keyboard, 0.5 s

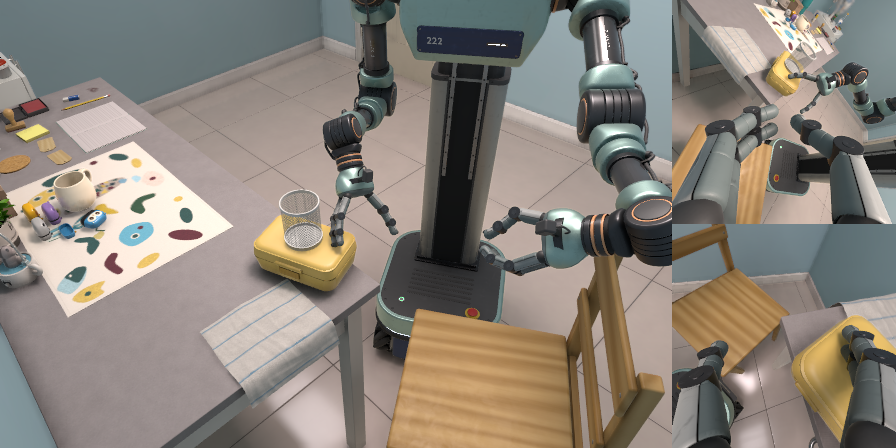R 25 736 822, 18 70 -69, -87 -21 -44, 126, tips 0 -73 146, 12 71 147, -12 73 146. L 226 568 599, -74 49 47, 16 -55 82, 13, tips 0 16 146, 12 -14 146, -12 -14 146. Camera 814, -4 65 76, 100 5 0

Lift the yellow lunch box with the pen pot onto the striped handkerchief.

R> d6 r35 w32 i4 q7 l4 x37 thumb 0 11 0 index 0 -18 0 middle 0 -15 -1 L> a16 r4 w11 i1 e2
